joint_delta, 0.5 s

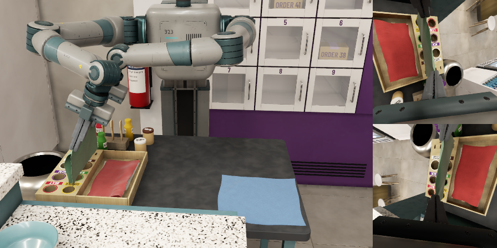R joints 99 33 -104 87 83 -103 -124, 670 -320 180, -3 -44 -90, 7 90 -44, 2. L joints 94 -8 -94 86 -86 60 90, 496 -307 181, -3 -44 -90, -7 -89 44, 2. Torso joints 716. Base. Camera 1724 40 731, -91 -2 -41, -2 100 -1

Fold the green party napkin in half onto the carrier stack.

R480461475488487509533498 L466545482548463457506498 B500500500
